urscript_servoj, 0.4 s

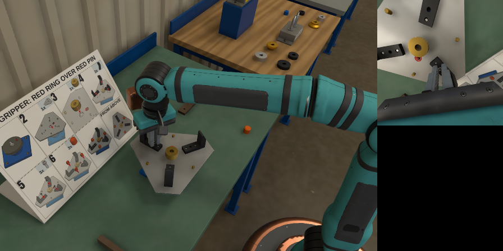R joints -38 3 99 0 78 41, 556 381 92, 0 1 -100, 7 100 1, 9. Base. Camera 4 715 832, 54 -45 -72, -57 -82 8
servoj([-0.6554, 0.0481, 1.7194, 0.0043, 1.3659, 0.7210])
rq_move(235)
set_base([0.000, 0.000, 0.0000])

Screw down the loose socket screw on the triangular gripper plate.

servoj([-0.6557, 0.0487, 1.7180, 0.0039, 1.3685, 1.7336])
rq_move(255)
set_base([0.000, 0.000, 0.0002])
